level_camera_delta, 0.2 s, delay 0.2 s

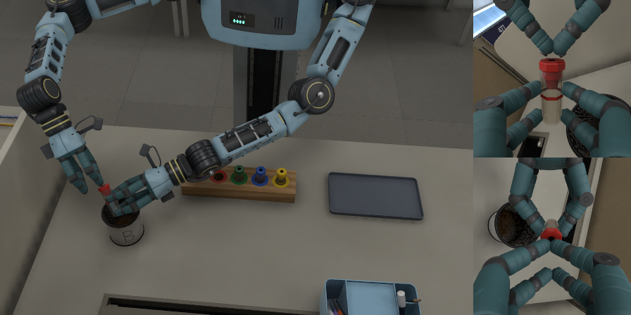R -321 854 663, 43 74 -51, 19 -63 -75, 0, tips 19 -8 128, 19 5 127, -19 6 128, -19 -7 127. L -270 896 643, -88 22 -41, -19 63 76, 17, tips 18 16 129, 19 -17 131, -19 -17 131, -19 16 130. Base. Camera 1052, 0 75 66, 100 0 0

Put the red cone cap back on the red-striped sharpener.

R509515490500500500511t500495503i500509504m500508503r500493503 L498497503500500500486t500467480i500547461m500546462r500453461 B500500500
